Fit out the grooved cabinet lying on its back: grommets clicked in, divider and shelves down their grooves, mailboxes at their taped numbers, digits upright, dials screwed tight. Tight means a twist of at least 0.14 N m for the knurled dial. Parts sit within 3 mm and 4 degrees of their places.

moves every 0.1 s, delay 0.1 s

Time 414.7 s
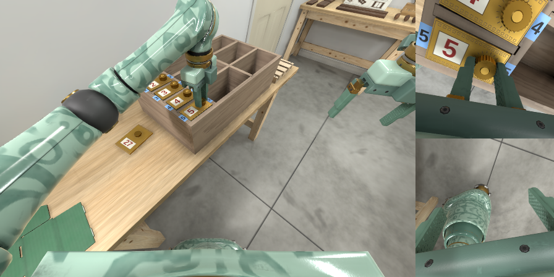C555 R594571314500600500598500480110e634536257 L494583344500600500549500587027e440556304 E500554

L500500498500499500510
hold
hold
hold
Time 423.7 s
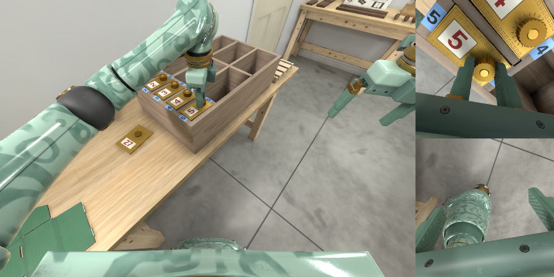C555 R594571314500600500598500480110e634536257 L493583344499600500518500598027e439554304 E500554

L502500497
L502500497499500500504
L502500497499500500500
hold
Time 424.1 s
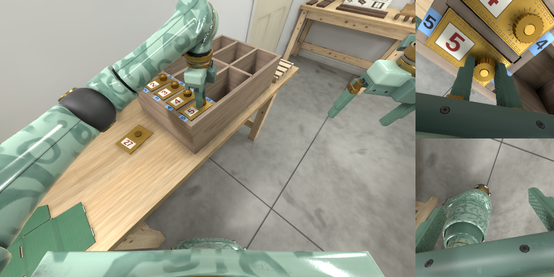C555 R594571314500600500598500480110e634536257 L493583344499600501524499597027e440555304 E500554

hold
hold
L501500497499500500519
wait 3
L500491499
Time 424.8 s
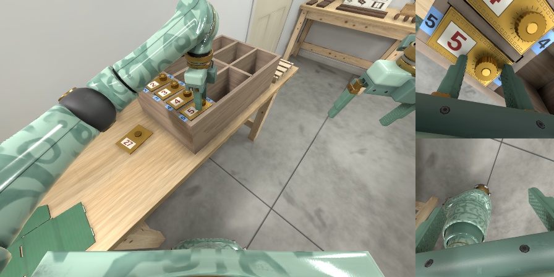C555 R594571314500600500598500480110e634536257 L494584344499600500524500597046e440555305 E500554

L500476499
L494466498500496500500
L484466495500489500500
L471474491500480500500
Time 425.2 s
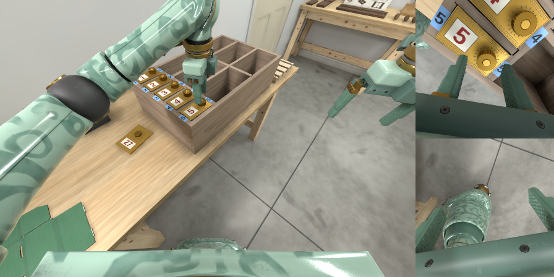C555 R594571314500600500598500480110e634536257 L493575343499600500522500597046e438548306 E500554

L458488487500470500500
L449497485500463500500e441481488
L446500484499461500500
L446500483499461500500
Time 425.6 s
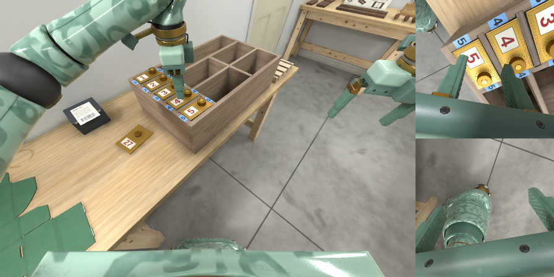C555 R594571314500600500598500480110e634536257 L477569338500600501482499598046e418538303 E500554

L447500483499461500500
L447501484499461500500
L447501484499462501500
L446501484499462501500
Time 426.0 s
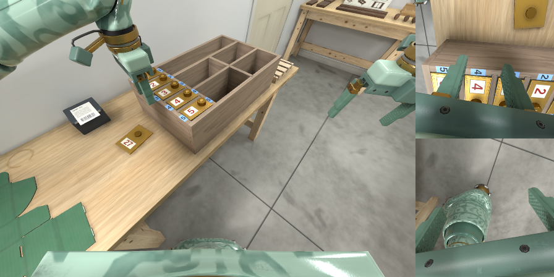C555 R594571314500600500598500480110e634536257 L451569330500600500426500567046e391532289 E500554

L446500483500461501500
L445500483500461501500
L446501483499462500500
L448501484499463500500
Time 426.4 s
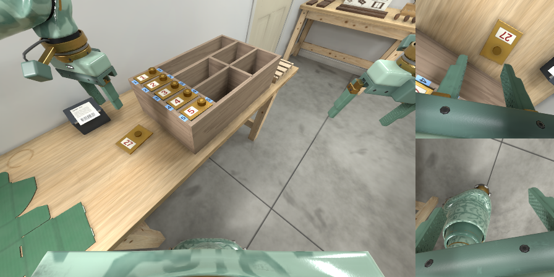C555 R594571314500600500598500480110e634536257 L431569324500600501403500524046e379530277 E500554

L450501485500464501500
L457501487500469501500
L468500490499477501500
L480500494499486501500
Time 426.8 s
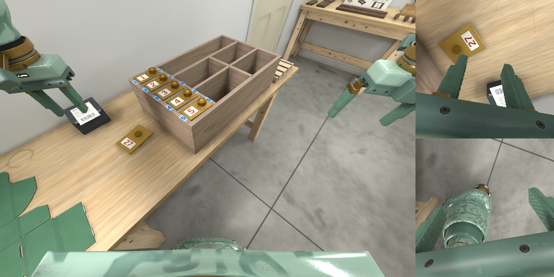C555 R594571314500600500598500480110e634536257 L411570317500600501404501473046e369531261 E500554

L492500498500494500500
L498499499
hold
hold
